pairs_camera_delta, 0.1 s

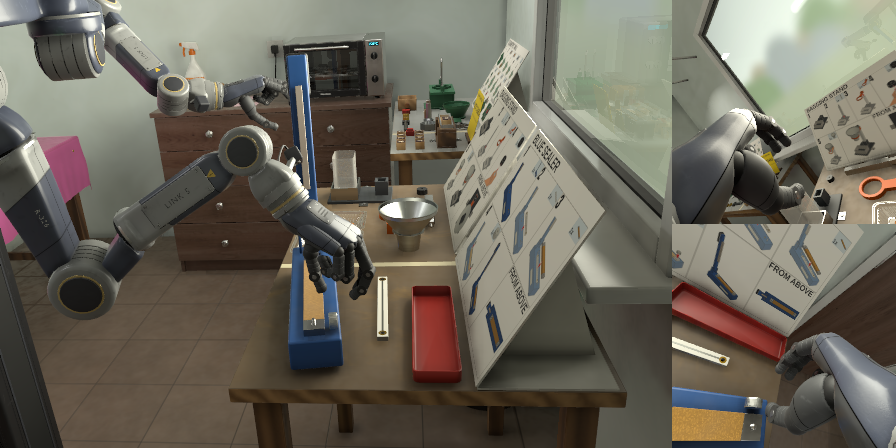R 3 90 911, 6 92 38, 96 5 -29, 37, tips 15 21 124, 24 73 125, 6 73 126, -10 40 66, -21 39 60. L -120 -246 1389, 72 53 45, -62 78 8, 48, tips 15 -15 124, 24 -78 125, 6 -79 125, -10 -40 66, -21 -39 59. Base. Camera 554, -7 -93 -37

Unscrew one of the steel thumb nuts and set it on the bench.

R: position x=+1 y=+0 z=+0 rotation rx=+1.2 ry=+24.4 rz=+9.9 index index_x=+0 index_y=+0 index_z=+0 middle middle_x=+0 middle_y=+0 middle_z=+0 ring ring_x=+0 ring_y=+0 ring_z=+0 little little_x=+0 little_y=+0 little_z=+0 | L: position x=+0 y=+0 z=+0 rotation rx=+0.0 ry=+0.0 rz=-0.1 thumb thumb_x=+0 thumb_y=+0 thumb_z=+0 index index_x=+0 index_y=+0 index_z=+0 middle middle_x=+0 middle_y=+0 middle_z=+0 ring ring_x=+0 ring_y=+0 ring_z=+0 little little_x=+0 little_y=+0 little_z=+0 | base forward=+0 left=+0 turn_left=+0.0
